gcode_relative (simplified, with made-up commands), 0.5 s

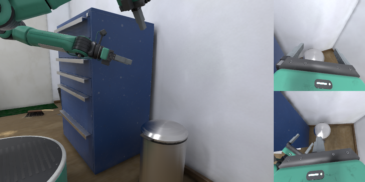R 521 -310 846, 59 8 -80, 14 -99 1, 0. L 538 -196 707, 82 -50 -29, -52 -86 3, 110. Camera 100 -778 715, 64 74 -20, 76 -65 3

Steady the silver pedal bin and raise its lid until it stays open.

T1 G91 G1 X4.9 Y8.3 Z2.3 A0.0 B2.1 C-0.8 S0.0
T2 G91 G1 X4.6 Y-1.6 Z-2.7 A1.5 B0.4 C0.5 S110.0
